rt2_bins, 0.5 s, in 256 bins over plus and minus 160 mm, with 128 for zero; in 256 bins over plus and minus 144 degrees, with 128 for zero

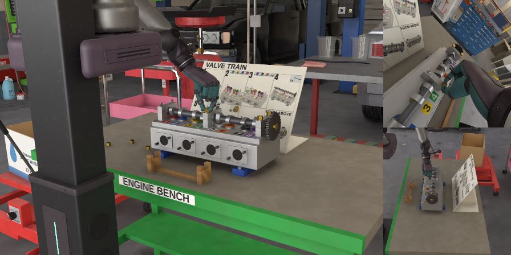R 406 -40 175, 1 0 -100, 19 -98 0, 3, tips 15 34 124, 16 57 125, 7 45 63, -10 43 56, -22 42 50. Base. Camera -734 -826 499, 77 57 -27, 59 -81 -3

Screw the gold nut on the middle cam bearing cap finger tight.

0 128 128 128 128 128 75 255 129 129 128 128 128 128 128 128 128 128 128 128 128 128 128 128 128 128
